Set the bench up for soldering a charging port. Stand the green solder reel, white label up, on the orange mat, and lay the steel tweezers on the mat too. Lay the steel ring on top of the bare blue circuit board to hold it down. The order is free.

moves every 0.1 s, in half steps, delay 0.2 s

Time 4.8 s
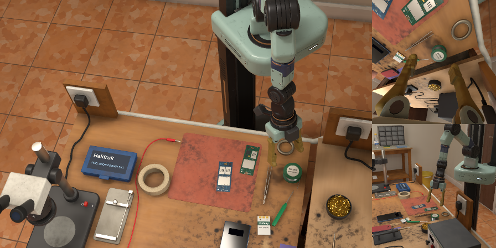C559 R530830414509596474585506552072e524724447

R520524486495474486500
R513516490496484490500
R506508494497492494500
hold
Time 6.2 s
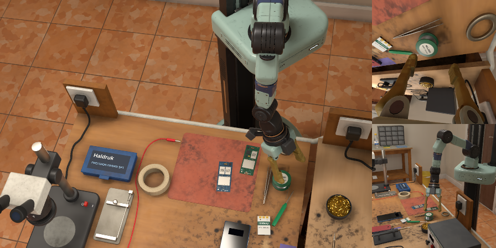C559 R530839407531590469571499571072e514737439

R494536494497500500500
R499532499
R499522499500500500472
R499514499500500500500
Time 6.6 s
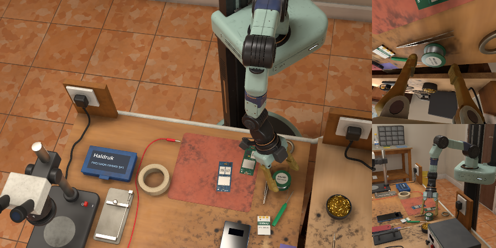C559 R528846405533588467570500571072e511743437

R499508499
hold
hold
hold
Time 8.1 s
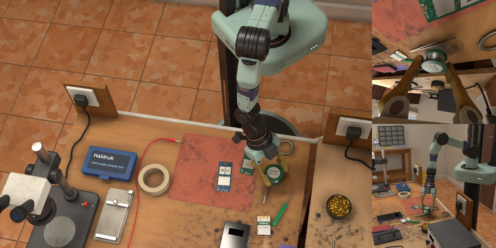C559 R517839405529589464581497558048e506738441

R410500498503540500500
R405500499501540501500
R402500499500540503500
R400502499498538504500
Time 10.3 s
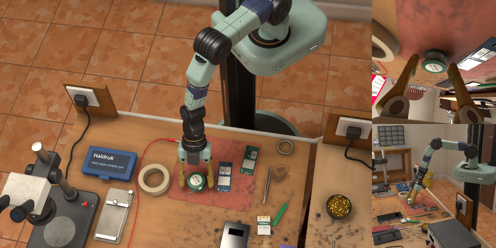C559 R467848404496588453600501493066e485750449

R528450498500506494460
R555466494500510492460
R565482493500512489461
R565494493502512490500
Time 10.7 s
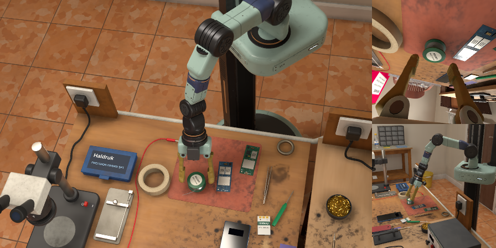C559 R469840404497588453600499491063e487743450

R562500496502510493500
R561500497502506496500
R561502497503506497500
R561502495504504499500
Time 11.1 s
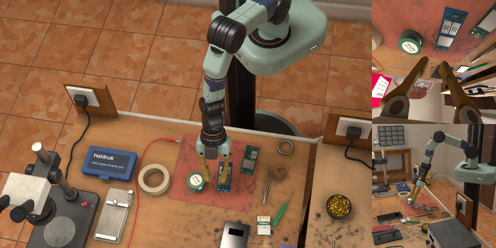C559 R482837403498589454598493482026e494738447

R560504496504502502500
R560504496503502503500
R560502496503502503500
R557502496503500503500
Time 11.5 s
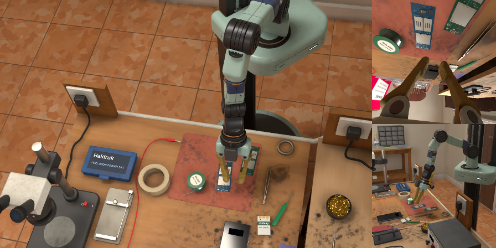C559 R495838402496590456598494479024e503736443

R557502496503500503500
R557502496501500504500
R548502496
R538502497501500501500
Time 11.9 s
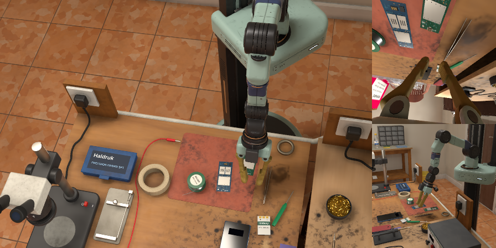C559 R509838401492591459598498478024e517736440

R521500496
R509500497500500500500
hold
hold
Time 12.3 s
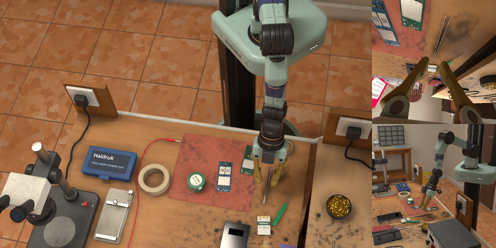C559 R516838400491591459598500478024e521736439

hold
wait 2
R500516500
R500532500
R501540501
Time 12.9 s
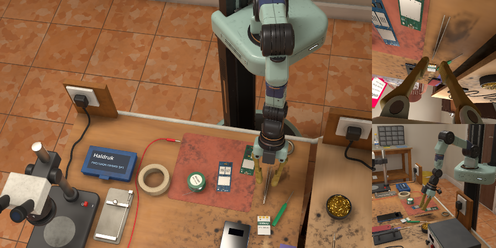C559 R516839400491591459598500478024e521737439

R501540501
R500534500
R500526500
R500516500
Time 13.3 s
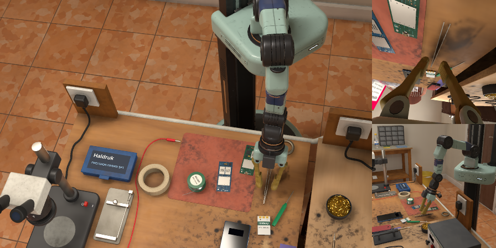C559 R516847400491591459598500478024e521745436

R500508500500500500476
R500506500
R500504500
R500502500
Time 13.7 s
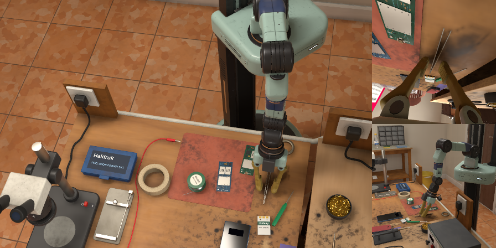C559 R516850400491591459598500478024e521747435

hold
hold
R500480500
R496460501
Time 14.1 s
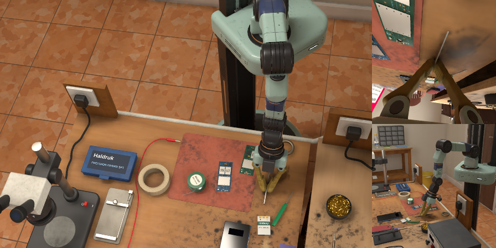C559 R516851400491591459598500478001e521748435

R480446511503506500500
R460444522503514500500
R434460532503524500500
R415480542504532502500
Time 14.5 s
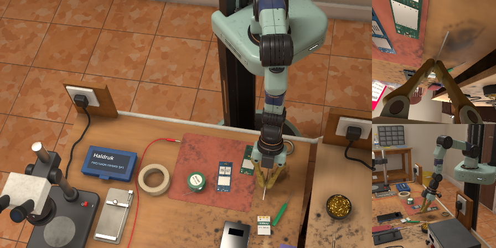C559 R514844401490591460597500476001e520741437

R408494546504534502500
R407500547503536500500
R410502547501536501500
R411504546500536503500
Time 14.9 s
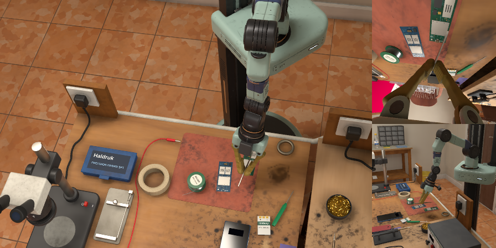C559 R496838410482592465589500455001e508734443

R411510546500538503500
R413516544498536504500
R424532539497530506500
R443544532498524504500
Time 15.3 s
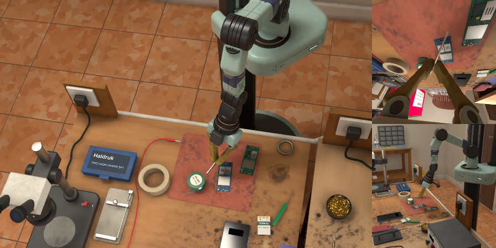C559 R477839419473592470574500433001e497736447

R468538519500514503500
R487526507499506501500
R499520501
R501518501
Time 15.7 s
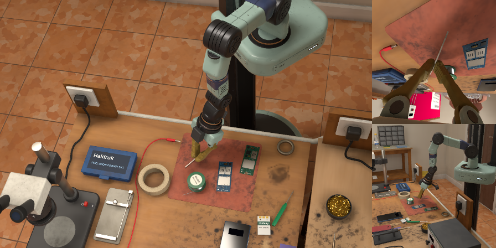C559 R467846424468591473565500424001e491742447

R500512500
R500508500501500501515
hold
R500500500500500500500
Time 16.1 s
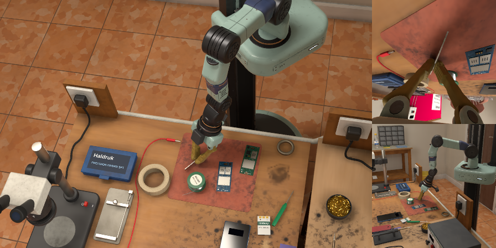C559 R467850424468591472564500423001e490746446

hold
hold
hold
hold
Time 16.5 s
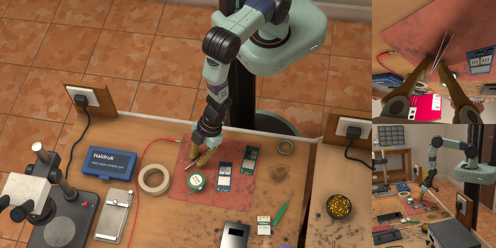C559 R467850424467590473564500423016e490746446

hold
R501472501
R507444502501500499540
R537442504503492497540
R571456508507482496540
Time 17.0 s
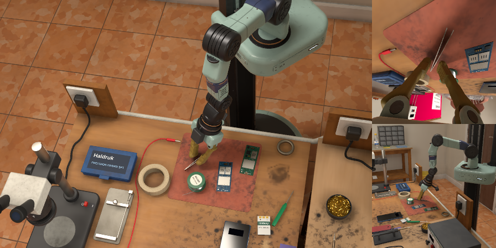C559 R467846425467591473564500423016e491744447

R595474510509476495540
R604490508509472495540
R607498509509468495531
R606502510507464493500
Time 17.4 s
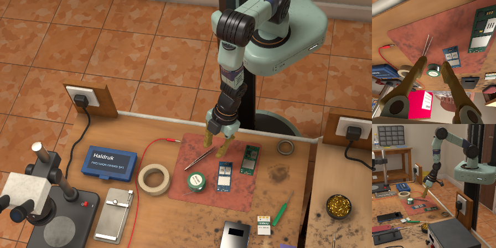C559 R483838426473593473574502432046e499733447

R600504510506462494500
R595504510504462496500
R590504508503462494500
R589504507502462496500
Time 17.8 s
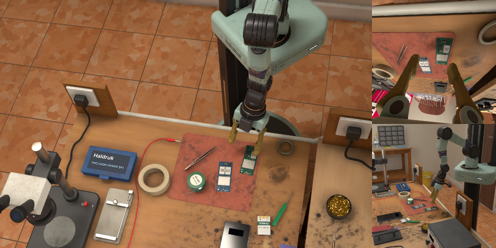C559 R504838428482594473588503453064e513732443

R587504508500462494500
R582502508499464496500
R572502506499468496500
R558502506499474496500
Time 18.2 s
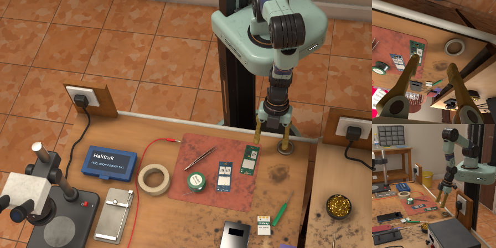C559 R522839430491595470598502479064e527732442

R534502504499484496500
R513502502
hold
hold
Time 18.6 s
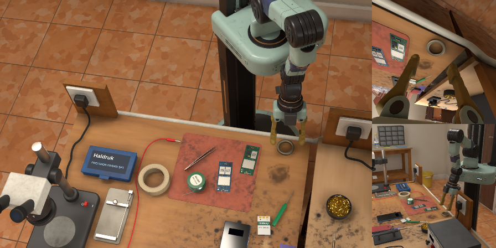C559 R532839431497595468600501494064e536733443

hold
hold
hold
R500518500
R500538500
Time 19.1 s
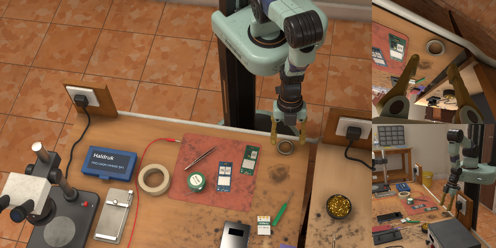C559 R532839431498595468600500494064e536733443

R499546501
R499544501
R500532500
R500518500
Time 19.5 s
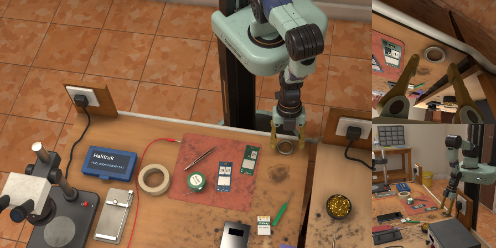C559 R532848431498595468600500494064e537743439

R500508500
R500504500500500500481
R500502500
R500504500
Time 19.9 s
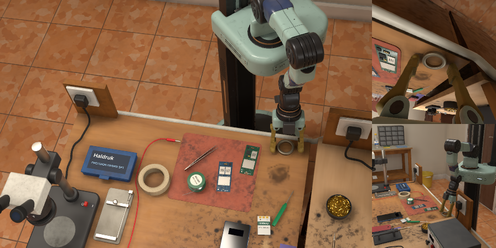C559 R532851431498595468600500494064e537746438

hold
hold
hold
hold
hold
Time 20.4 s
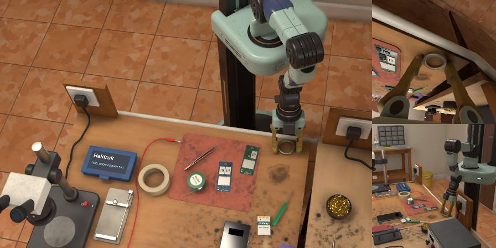C559 R532851431498595468600500494050e537746438

R499504499500500500493
R499504499500500500504
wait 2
R500486494
R499466490
R486448483501506499500
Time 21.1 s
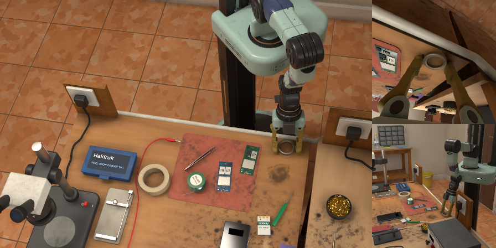C559 R532851431498595468600500494050e537745438

R470442477501514499500
R443458469501522499500
R422478464503528497500
R411492461501528499500
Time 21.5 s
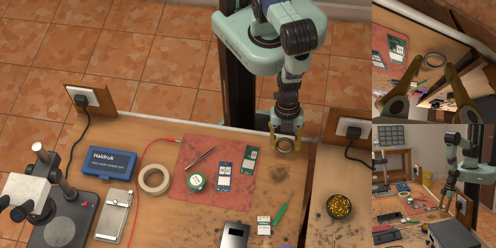C559 R529841428498595469599499489050e532735441

R406496462501526501500
R406500462500522503500
R408502464497520503500
R409508465497516506500
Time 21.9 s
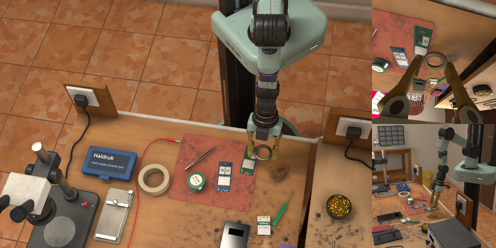C559 R512838420494596471596497471050e516731443

R413514467497512506500
R430524473
R452530482498504504500
R475520491
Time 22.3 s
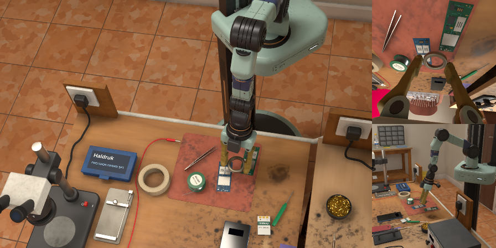C559 R491841411489595471592498460050e502737443

hold
R497500500499500501500
hold
hold
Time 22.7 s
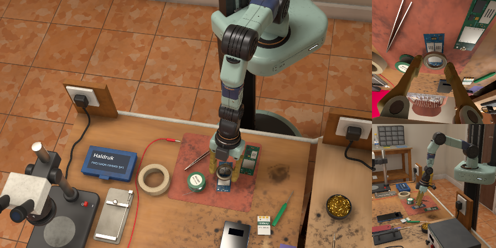C559 R486844410487595471591500459050e501740442

hold
hold
R501510501
R501520501
R500522500
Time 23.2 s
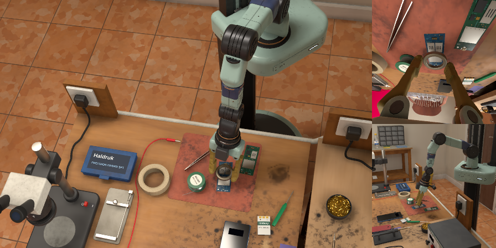C559 R486844410487595470591500459050e501740442

R500518500
R500512500
R500506500500500500512
R501502501
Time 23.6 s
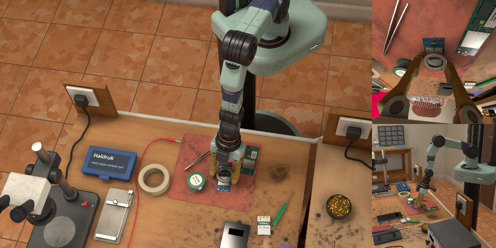C559 R486849410487595470591500459050e500745441

hold
hold
hold
hold
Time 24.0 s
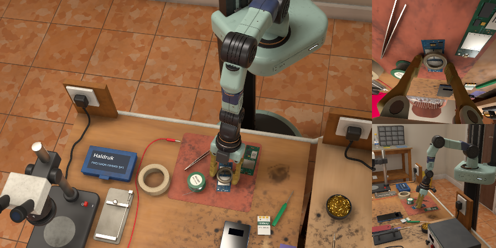C559 R486849410487595470591500459058e500745441

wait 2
R500478500
R500454500500500500538
R499434501
R501424504
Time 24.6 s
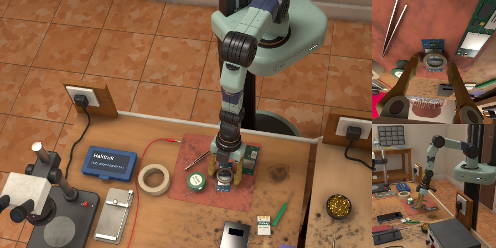C559 R486846410487595470591500459062e501740442

R503420506
R505424509
R503440509
R503458506
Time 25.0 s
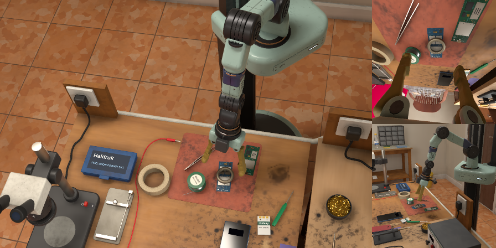C559 R487830411487594470591500459100e504726449

R501476501
R500490500
hold
hold
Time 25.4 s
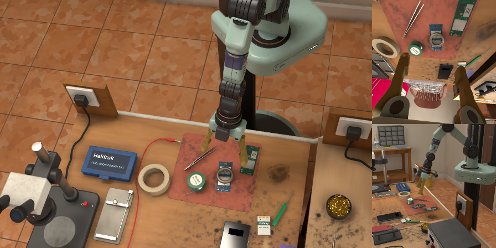C559 R487822412487594470591500459100e506722453

hold
hold
hold
hold
